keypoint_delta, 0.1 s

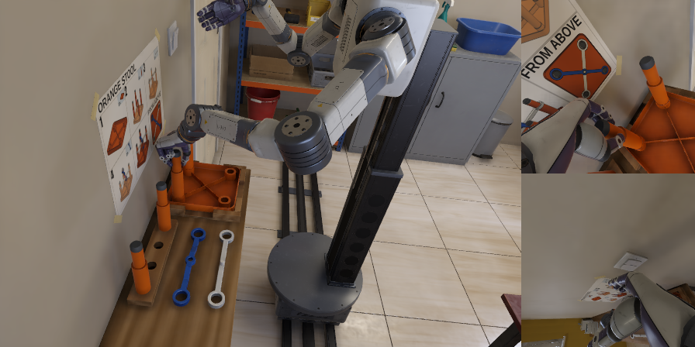R -96 295 1145, -3 -14 -99, -90 43 -3, 96, tips 15 -12 123, 21 106 124, 4 106 125, -13 107 122, -28 104 102. L -186 665 856, 0 100 -1, 89 0 -45, 16, tips 31 -31 123, 24 -67 126, 5 -58 124, -10 -42 56, -22 -42 51. Base. Camera 839, 6 62 78, 99 -10 0

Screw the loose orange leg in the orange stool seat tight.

R500500501 L500501502520500515486500488t494508501i500492500m500488501r500501502l500501502 B500500500
